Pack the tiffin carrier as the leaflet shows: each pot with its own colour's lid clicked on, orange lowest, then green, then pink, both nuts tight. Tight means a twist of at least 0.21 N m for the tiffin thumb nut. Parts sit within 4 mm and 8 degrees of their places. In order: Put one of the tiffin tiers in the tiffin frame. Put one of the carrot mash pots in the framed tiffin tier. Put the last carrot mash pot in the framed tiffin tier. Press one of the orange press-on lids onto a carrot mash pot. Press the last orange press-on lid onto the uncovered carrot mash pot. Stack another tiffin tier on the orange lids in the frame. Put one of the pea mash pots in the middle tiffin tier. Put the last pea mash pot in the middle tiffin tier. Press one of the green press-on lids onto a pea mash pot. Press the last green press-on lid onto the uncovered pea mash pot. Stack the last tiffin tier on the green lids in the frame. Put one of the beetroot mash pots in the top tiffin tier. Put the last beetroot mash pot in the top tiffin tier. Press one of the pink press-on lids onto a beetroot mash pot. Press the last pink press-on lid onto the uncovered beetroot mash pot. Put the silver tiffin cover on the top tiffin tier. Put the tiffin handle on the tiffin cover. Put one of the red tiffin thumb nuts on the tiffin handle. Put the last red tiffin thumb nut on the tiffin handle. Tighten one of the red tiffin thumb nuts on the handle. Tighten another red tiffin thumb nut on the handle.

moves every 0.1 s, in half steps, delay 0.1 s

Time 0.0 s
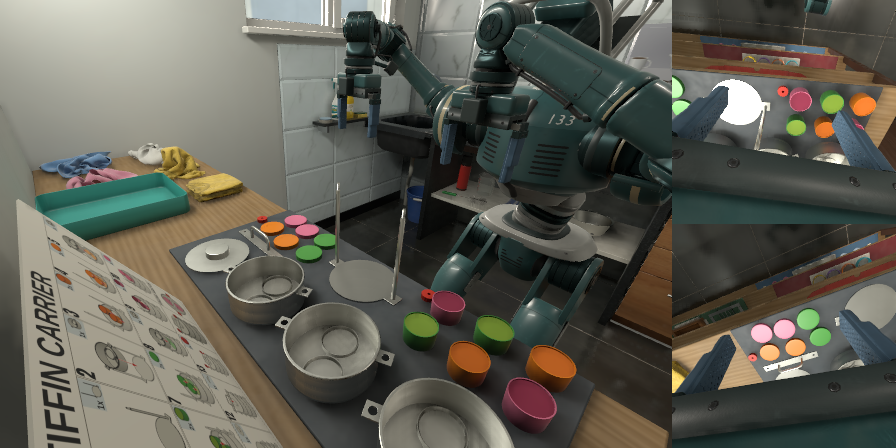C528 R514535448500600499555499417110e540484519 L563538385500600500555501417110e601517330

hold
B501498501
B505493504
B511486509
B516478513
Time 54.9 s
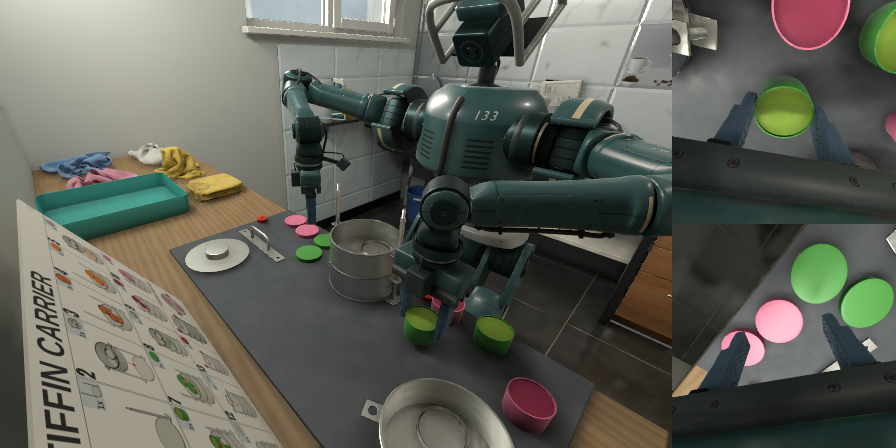C528 R485586434500600500512500401077e472515506 L537586345499600500567501426056e610522325

L498390500
L500390500
L500390506
L503396518
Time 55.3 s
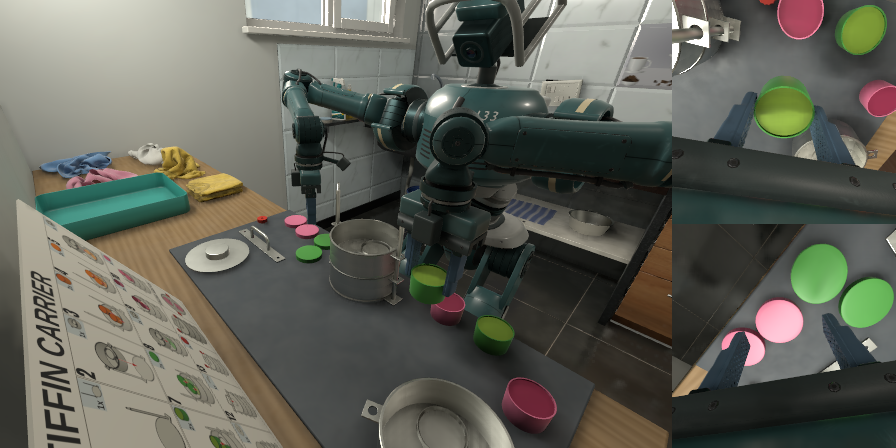C528 R485586434500600500512500401077e472515506 L537563345499600500567501426056e610513327

L510410544e497454514
L517432569e495454516
L522464591
L522496601
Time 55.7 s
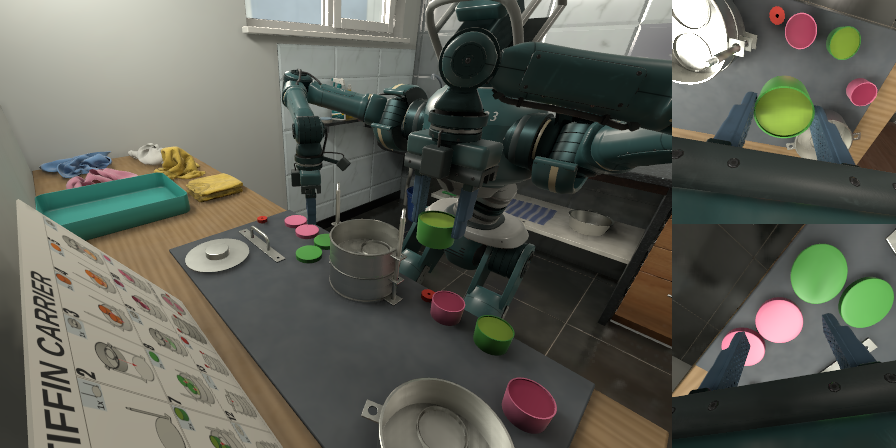C528 R485586434500600500512500401077e472515506 L540546356499600500567501425056e609504330

L516520603
L504532602
L478540595e435492521
L451544580e419494529
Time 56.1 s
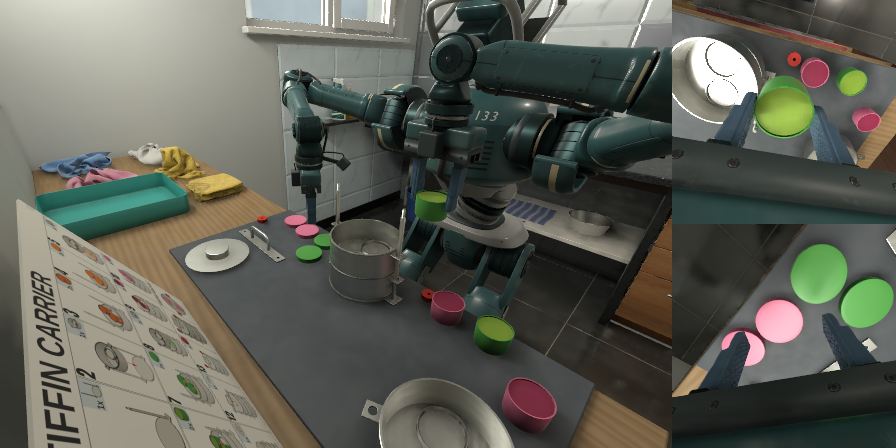C528 R485586434500600500512500401077e472515506 L542550377499600500567500425056e600502333

L428548561e409504534
L418546543e413514536
L429544527
L451540514
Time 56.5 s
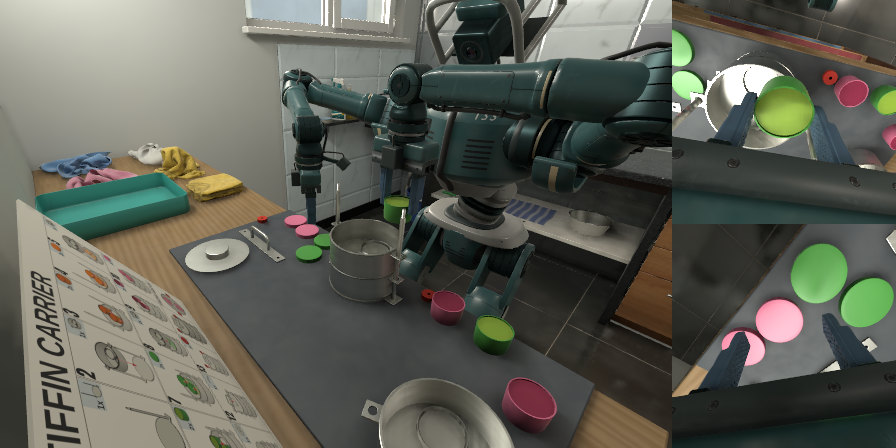C528 R485586434500600500512500401077e472515506 L528560390500600500567500425056e582504340

L474524505
hold
hold
hold
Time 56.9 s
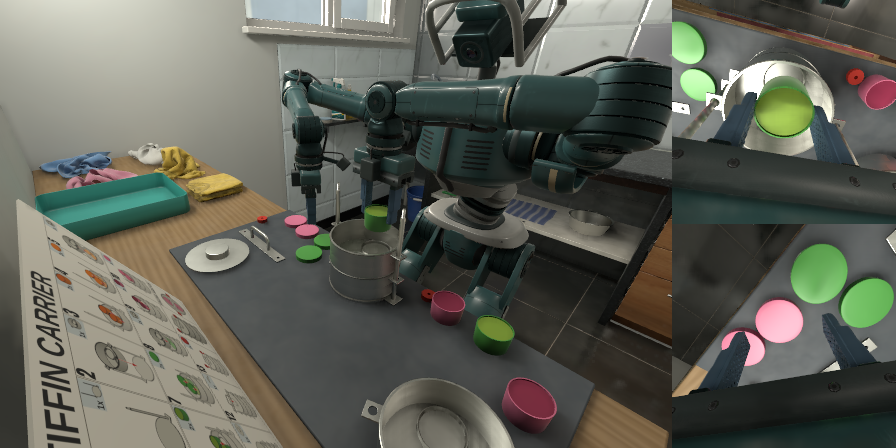C528 R485586434500600500512500401077e472515506 L523564391499600500567501426056e580506341

L500522500
L500544500500502500500
L502556500
L500556500
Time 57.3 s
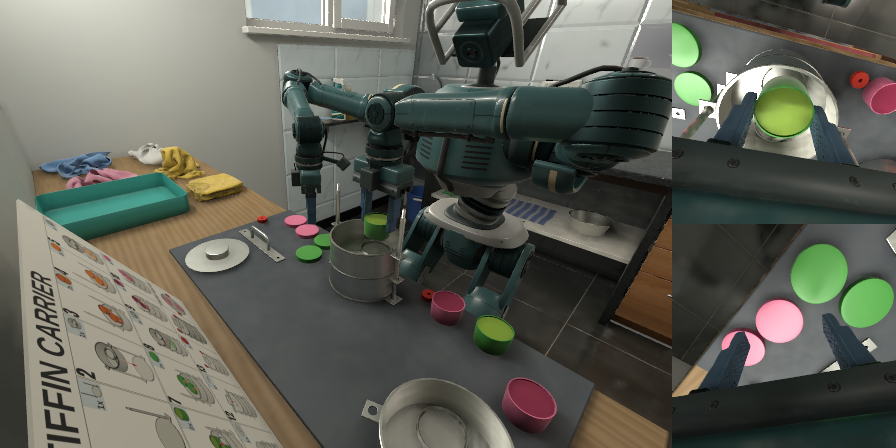C528 R485586434500600500512500401077e472515506 L523572391499600500566501425056e579510340

L500544500
L500530502
L500514500
hold
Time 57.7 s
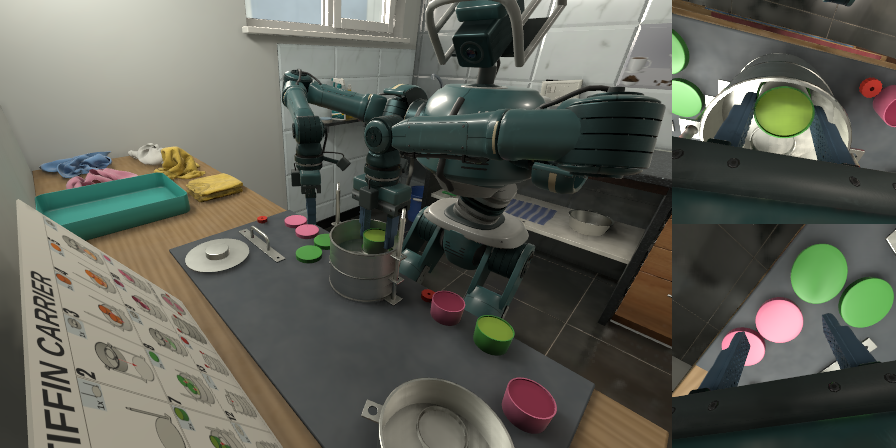C528 R485586434500600500512500401077e472515506 L523579391499600500566501425056e577513340

hold
L500500500500500500514
L500500500500500500510
hold
L500494500
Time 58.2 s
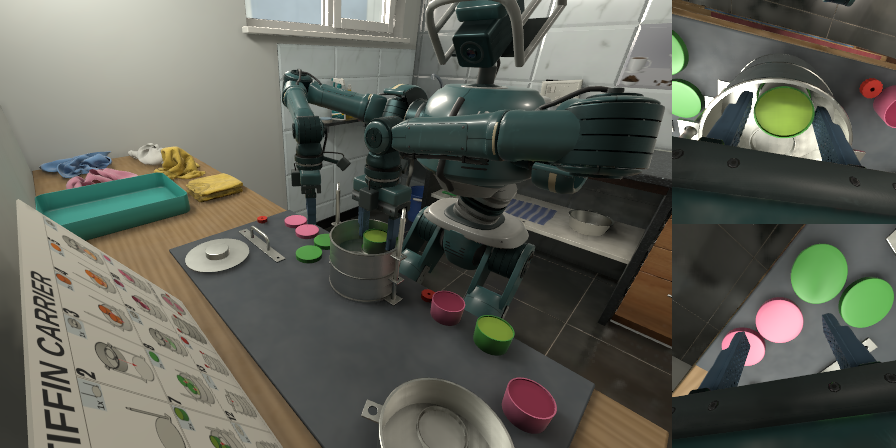C528 R485586434500600500512500401077e472515506 L523579391499600500566501425066e578513340

L500468500
L504442494500500500505
L527444471e541468484
L552460444
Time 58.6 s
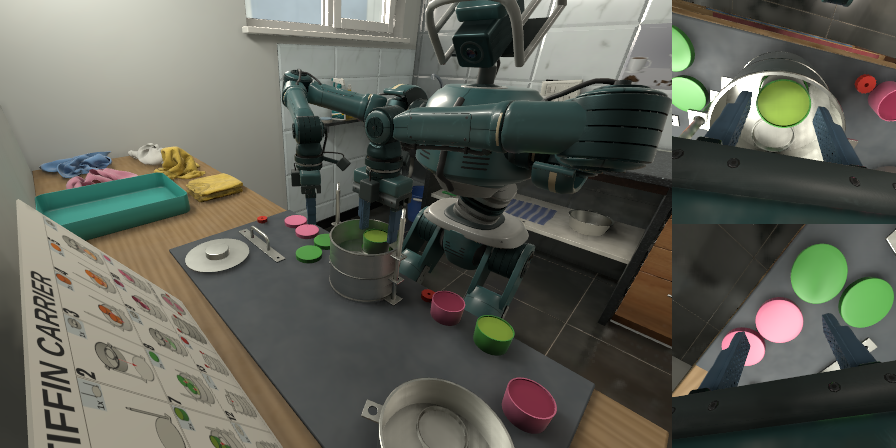C528 R485586434500600500512500401077e472515506 L524571390499600500566501425071e582509338

L569478427
L575490421
L577494419500500498500
L579494417e613512469
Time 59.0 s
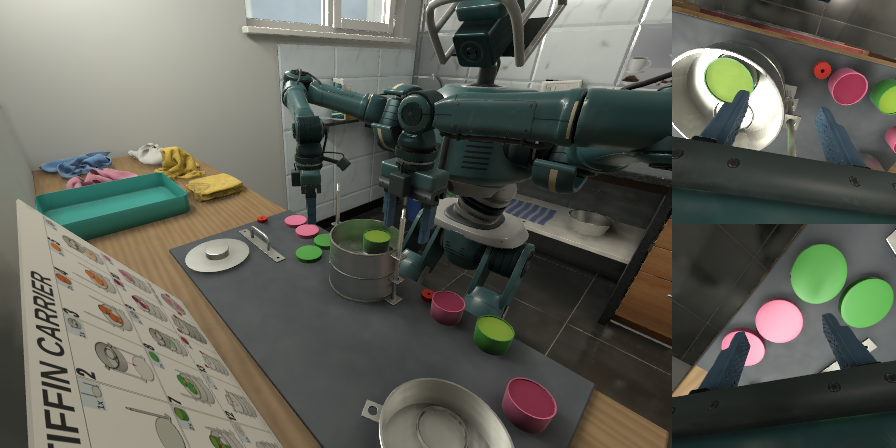C528 R485586434500600500512500401077e472515506 L538567374499600500566501425071e602510329

L577496417e611514479
L577498417e610520488
L577506417e608528494
L573522423
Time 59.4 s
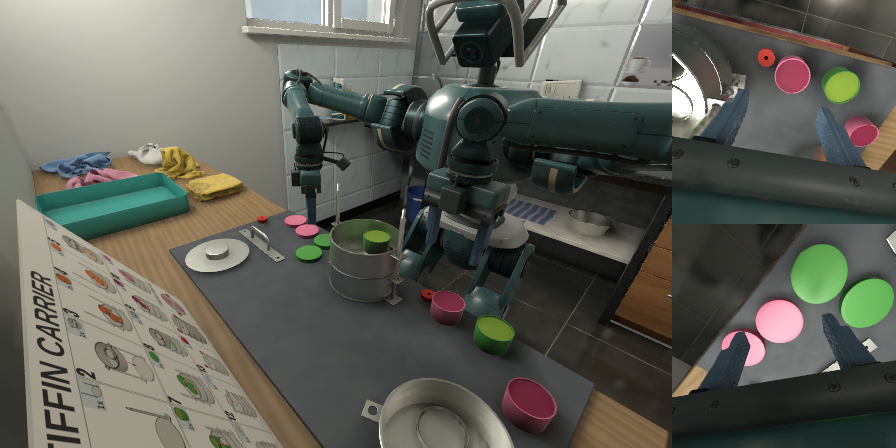C528 R485586434500600500512500401077e472515506 L554566356499600500566501425071e626514326

L561552435
L548576450
L529580469
L513568485
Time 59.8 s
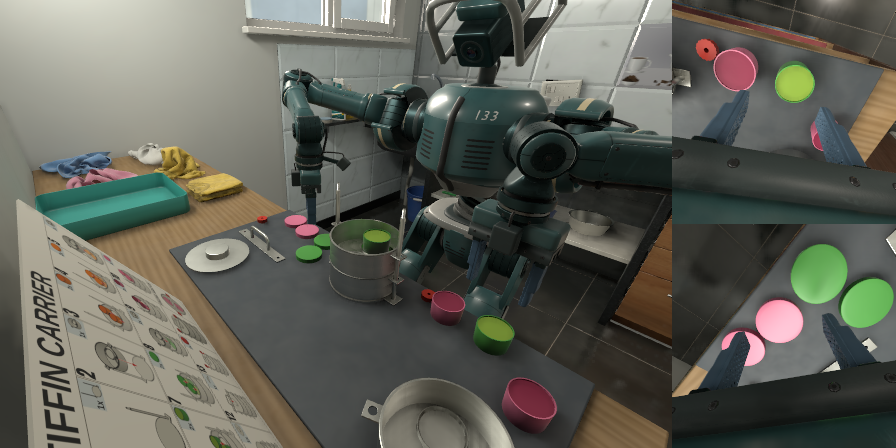C528 R485586434500600500512500401077e472515506 L566578344499600501566501425071e640523326

L502538498
L500514500
hold
hold
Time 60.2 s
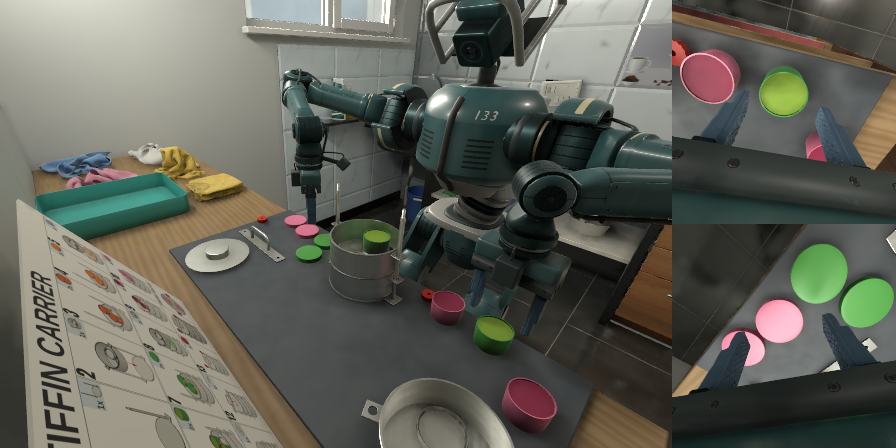C528 R485586434500600500512500401077e472515506 L567585343500600500566500425071e640525326

L500522502500498500500
L500542502
L500548502
L500538500500500500478e498504498
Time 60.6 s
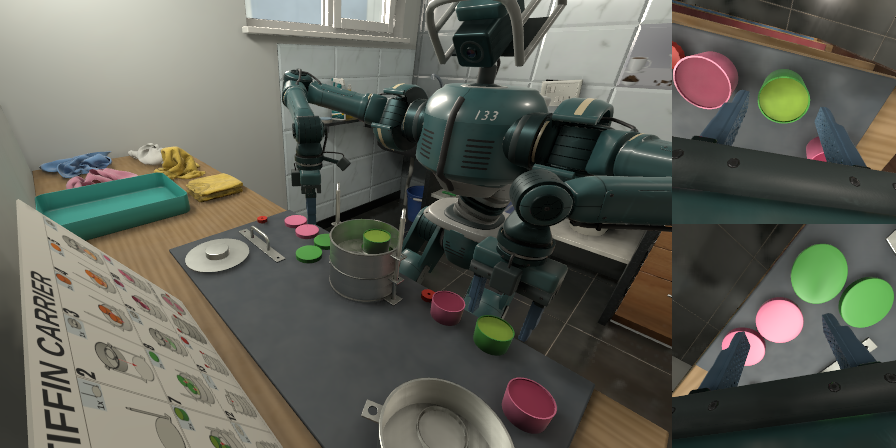C528 R485586434500600500512500401077e472515506 L567590343500600500567500425071e640527326

L500522500
hold
L500502500
hold
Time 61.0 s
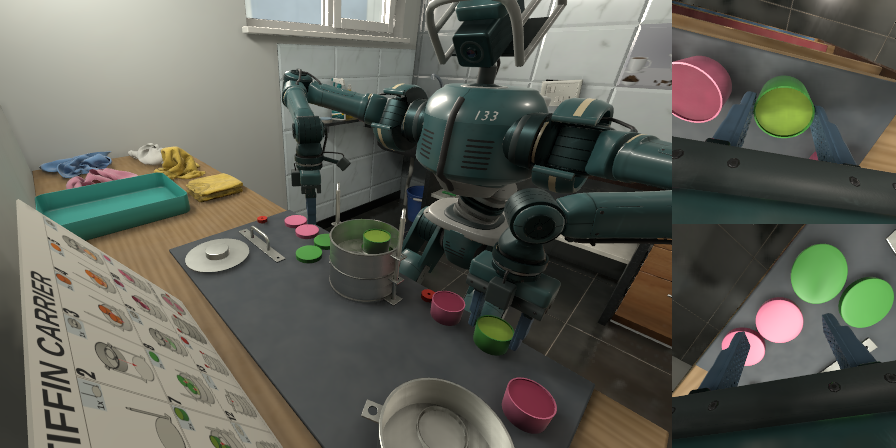C528 R485586434500600500512500401077e472515506 L567594343500600500567500425056e639527326

hold
hold
L500502500500500500490
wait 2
L498470504
L495440514
L484426539
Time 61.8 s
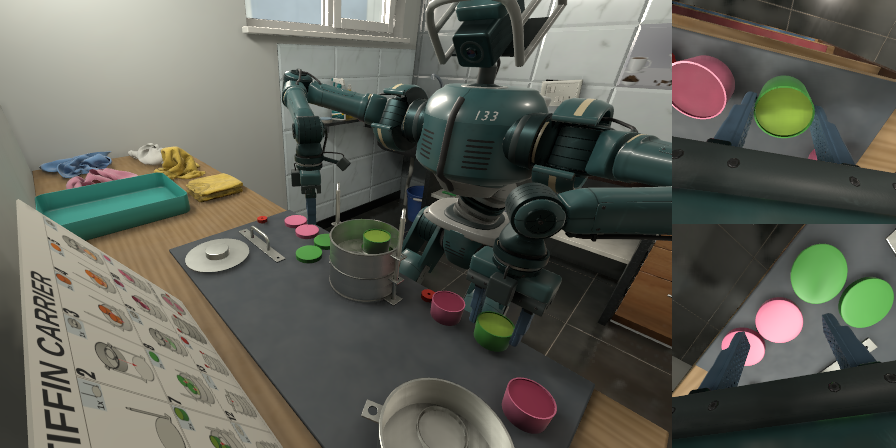C528 R485586434500600500512500401077e472515506 L566588344499600500567501426056e639525326

L473430565
L465442585e432458495
L462452596
L460458600
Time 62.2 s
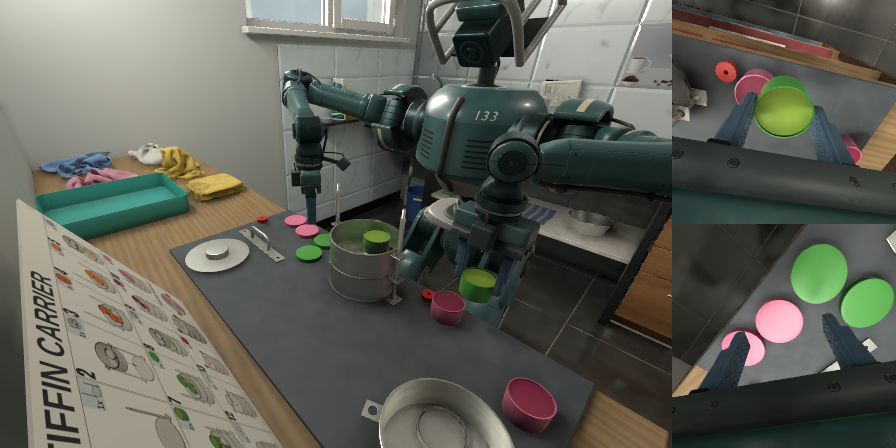C528 R485586434500600500512500401077e472515506 L560576361500600500567500425056e626517325

L458458598
L454456594
L447454586e403452528
L433450569
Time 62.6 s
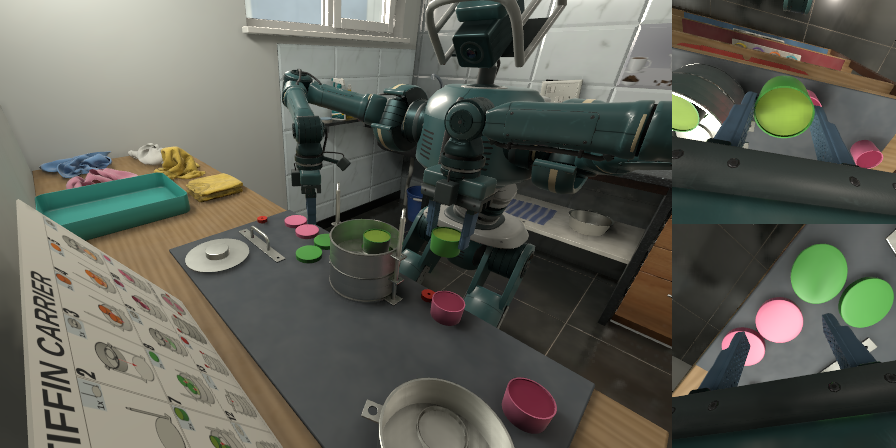C528 R485586434500600500512500401077e472515506 L551567381500600500567500425056e605508329

L418446543
L406444514
L402448490
L399454476
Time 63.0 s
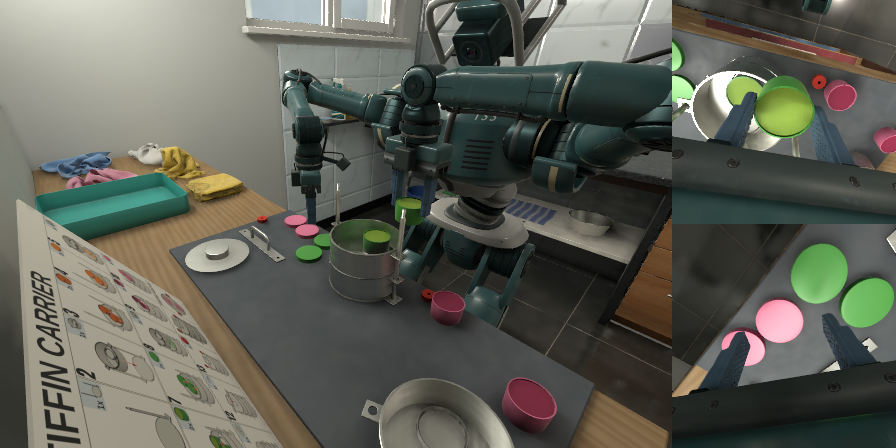C528 R485586434500600500512500401077e472515506 L532555385500600501567500425056e589503337

L399466472e445490536
L409506474
L423544477
L453568484
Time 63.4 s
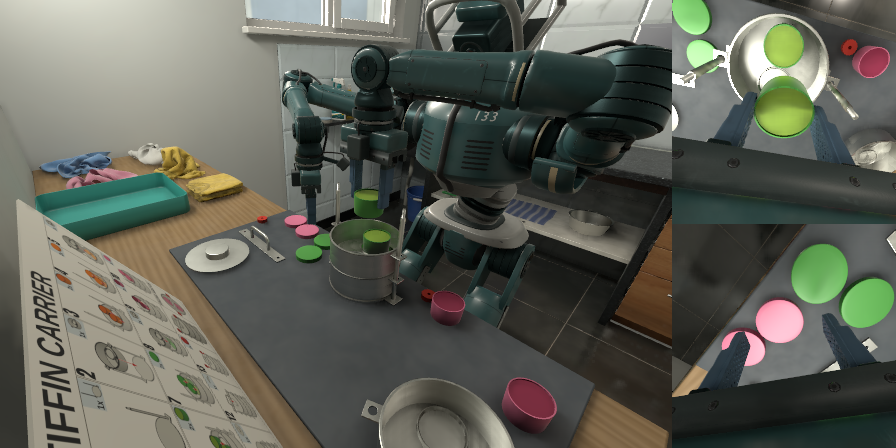C528 R485586434500600500512500401077e472515506 L513555381500600501566500425056e578505343

L482566491
L498542498
hold
L500502500
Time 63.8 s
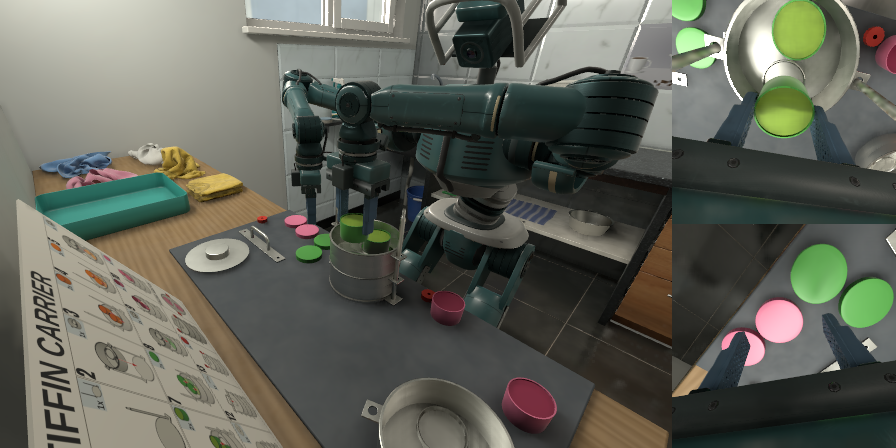C528 R485586434500600500512500401077e472515506 L510564380500600501566501425056e576509342

hold
R504500498 L500504498
R515500483 L500522498
R531502467 L500542500
R544510452 L500556500
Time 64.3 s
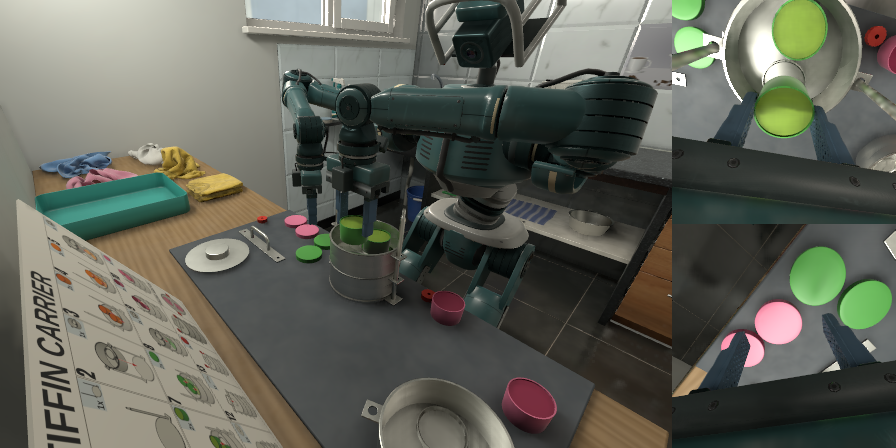C528 R487586432500600500512500401077e471514502 L510567380500600500567500425056e575511342

R548520448500502500500 L502558500
R533542463 L502546500
R515558483 L500530500
R504556498
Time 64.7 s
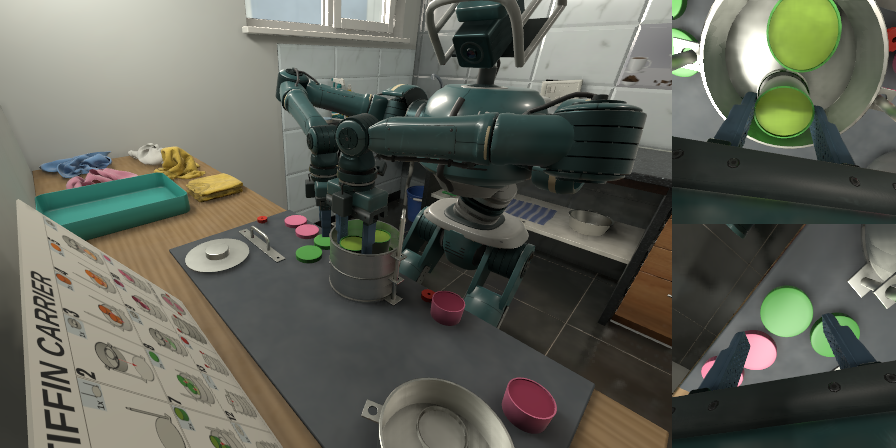C528 R495593423500600501511501401077e470516489 L510578379500600501567501425056e575516341

R500540500500500500479e496512492 L500504502
R500522500e498504496 L500502500
R500508500e500500496
hold
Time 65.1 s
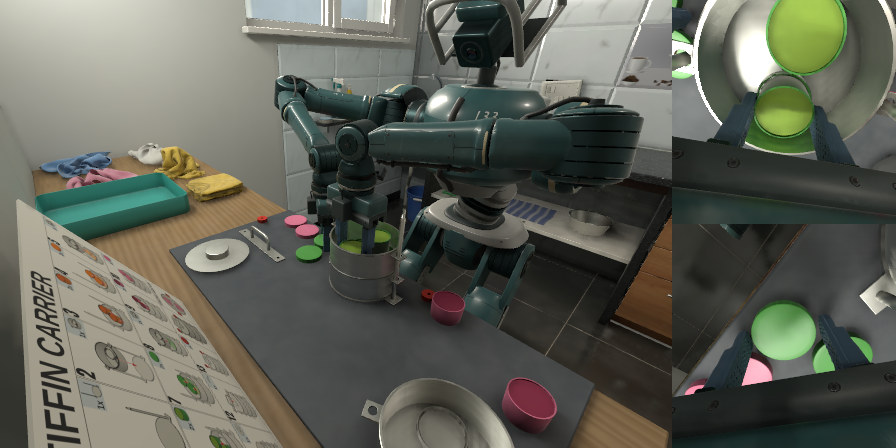C528 R496600423500600501511501401063e469518487 L510579379500600501567501425056e575516341

hold
hold
hold
R498500500500500500490
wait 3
L500502500500500500515
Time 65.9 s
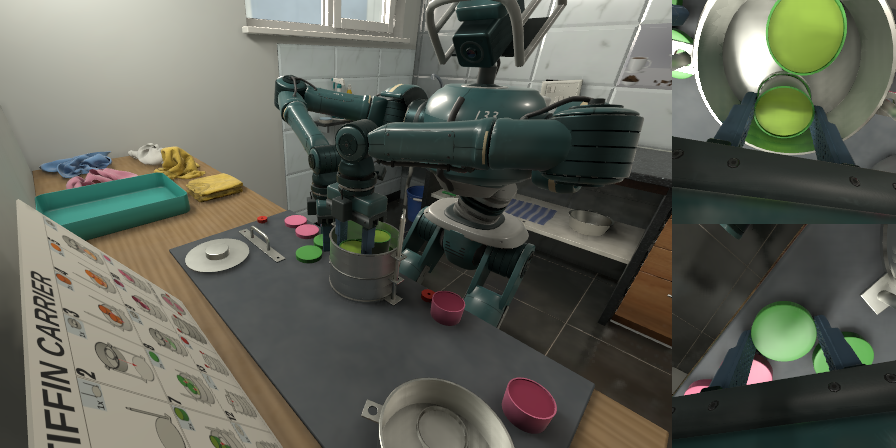C528 R495600423500600501511501401062e469518488 L510579380500600500567501425056e575516341

L500500500500500500510
hold
L500494500
L500468500
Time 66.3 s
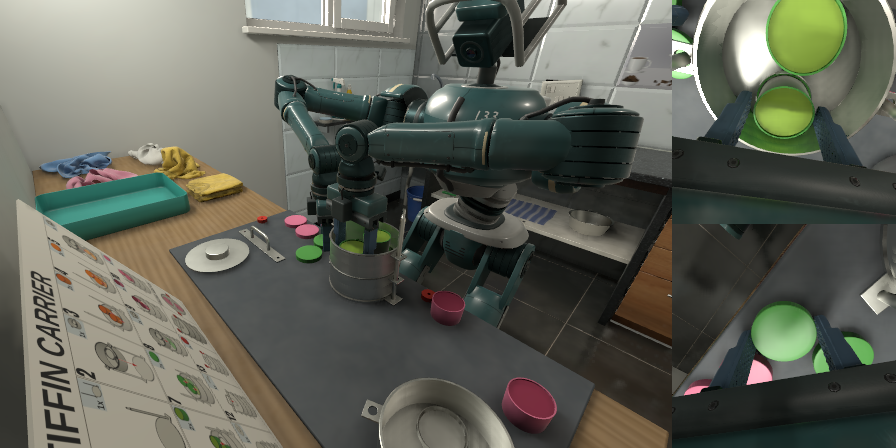C528 R495600423500600501511501401062e469518488 L510578380500600500567501425066e575516341

L500442498500496500460e508468504
L505442486500482500460e516464499
R500496500500498500500 L513458469500468500465
R500474500500494500500 L520476453500462500500
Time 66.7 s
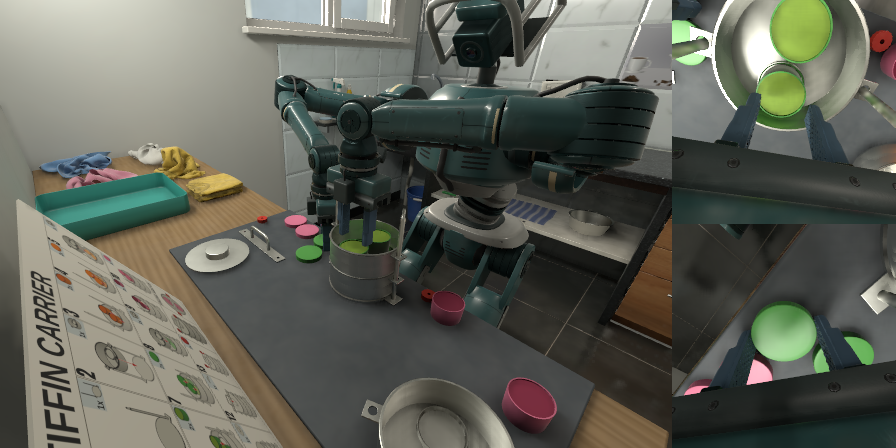C528 R495600423500600501512501401062e469518488 L512568377499600500575501434039e578510340

R500444500500490500500 L526486445500460500500
R504418500500486500500 L528490441500460500500
R508404498500482500500 L528490441500460500500
R518402493500476500500e514454503 L526492441500460500500
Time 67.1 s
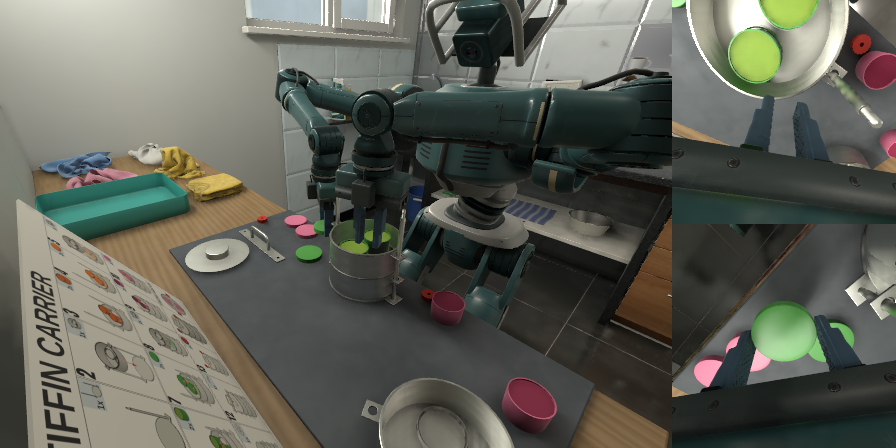C528 R496584423500600500522500402062e471511491 L517565364499600501591501458022e587509335

R533408487500474500500 L526492441500460500500
R557426480502470500500 L526490439500460500500
R575450469502468500500 L526490441500460498500
R580470451500470500500 L528490439500460498500
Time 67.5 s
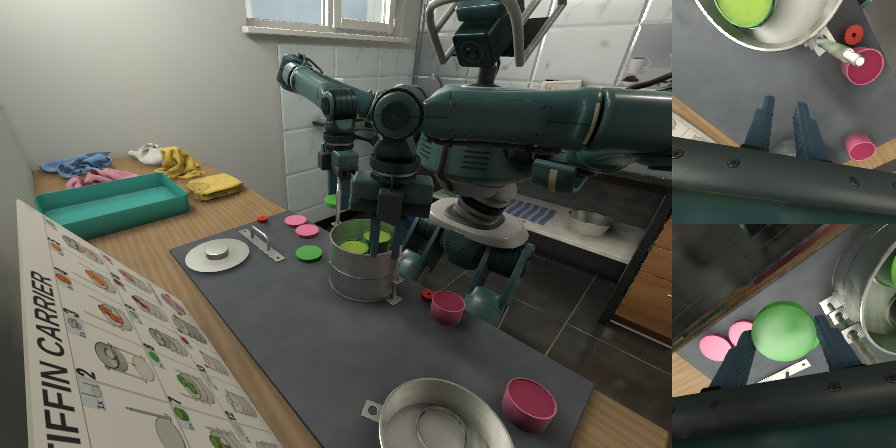C528 R507568418499600501542501409062e474503484 L522563352499600501599501487022e595509332

R573484435500472500500e524474405 L528492441500460500500e538492490
R559490420500474498500e528482403 L526490441500460500500
R544490408500478500500 L526490441500460500500
R530496407498480500500 L526490441498460500500
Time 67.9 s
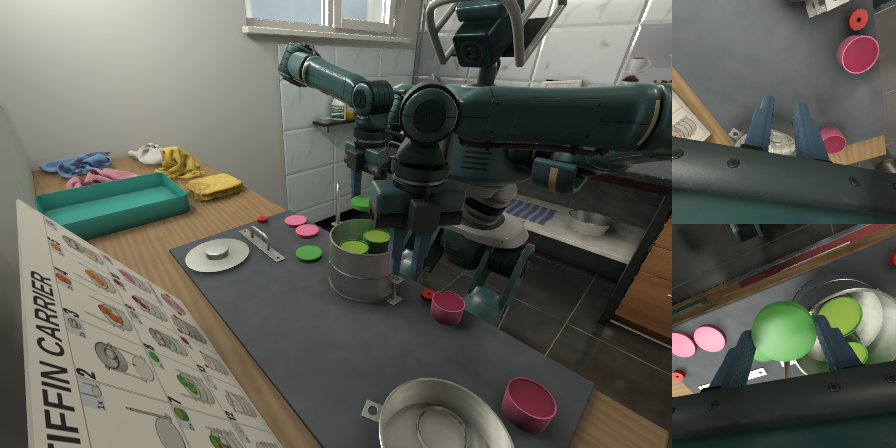C528 R520565402499600502558502419062e479499464 L528561339499600501599501516022e603508330

R523502415498480500500 L526492439498460500500
R512516449498486500500 L526494443500462500500
R503526482 L524498447500462500500
R498522498498498500500 L520504453500460500500
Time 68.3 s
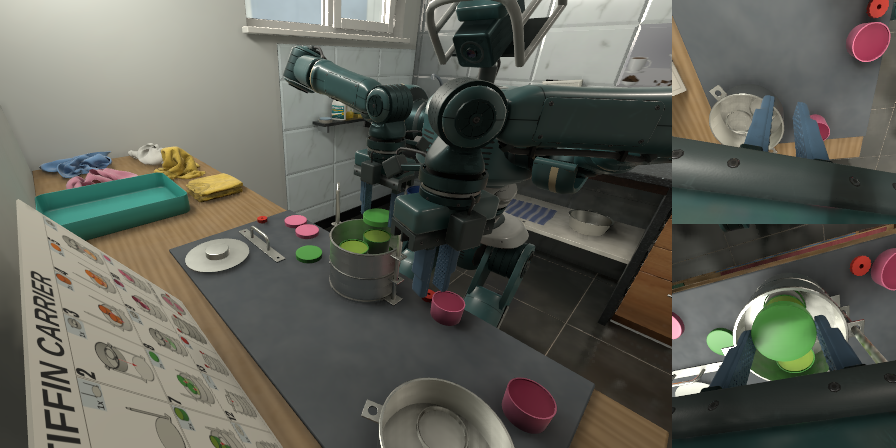C528 R523568390499600501566501425062e483502453 L533560327499600501590501544022e609509328

L518510457500460498500
L518518461500460498500
L515524465498460500500
L511530472498460500500
